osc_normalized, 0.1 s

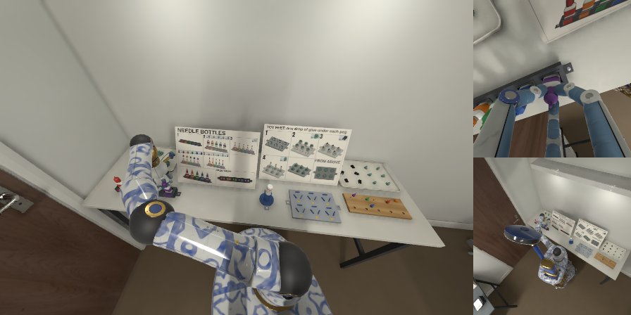R 505 387 870, -1 0 -100, -95 -32 1, 17, tips 0 -17 146, 14 5 146, -13 11 146. Base. Camera 18 135 1508, 67 -14 -73, -20 -98 0

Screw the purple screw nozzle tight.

[0.001, -0.002, 0.001, -0.001, -0.001, 0.116, 0.97, 0.000, 0.000, 0.000, 0.000, 0.000, 0.000, 0.000, 0.000, 0.000, 0.000, 0.000, 0.000]
